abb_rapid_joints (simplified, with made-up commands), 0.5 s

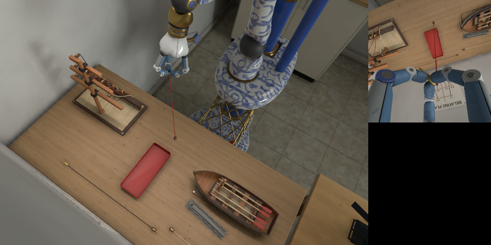R joints 9 5 -15 85 9 75 -66, 490 -145 464, 30 1 -95, 72 66 23, 8, tips 0 -13 132, 10 5 131, -10 5 131. Torso joints 590. Base. Camera 940 165 1152, -42 -22 -88, -55 84 6
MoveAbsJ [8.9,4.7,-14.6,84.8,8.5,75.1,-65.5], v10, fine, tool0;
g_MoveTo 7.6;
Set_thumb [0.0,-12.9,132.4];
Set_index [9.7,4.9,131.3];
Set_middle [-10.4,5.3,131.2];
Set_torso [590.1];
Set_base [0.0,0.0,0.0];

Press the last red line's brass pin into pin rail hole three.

MoveAbsJ [9.0,4.5,-14.6,84.9,8.5,75.1,-65.5], v50, fine, tool0;
g_MoveTo 0.0;
Set_thumb [0.0,-12.9,132.7];
Set_index [2.7,3.6,126.5];
Set_middle [-2.6,4.1,126.2];
Set_base [-24.5,7.9,0.0];
